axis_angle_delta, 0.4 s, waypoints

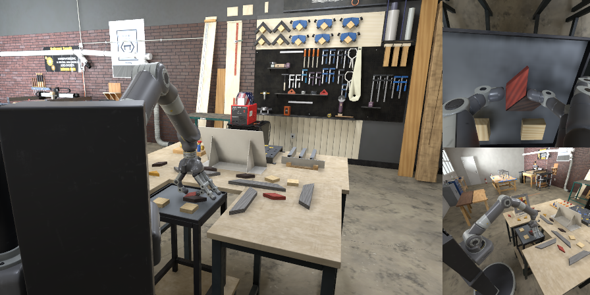R 654 -263 19, -3 -3 -100, -57 -82 4, 40, tips 0 -33 158, 30 121 161, 0 30 160, -30 121 161. Base. Camera -585 -112 543, 95 -22 -24, -22 -97 1

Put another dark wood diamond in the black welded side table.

position: -0.1 0.1 0.5; gripper: 4.0; thumb: 0.0 0.0 0.0; index: 0.0 0.5 -0.4; middle: 0.0 0.0 0.0; ring: 0.0 0.5 -0.4
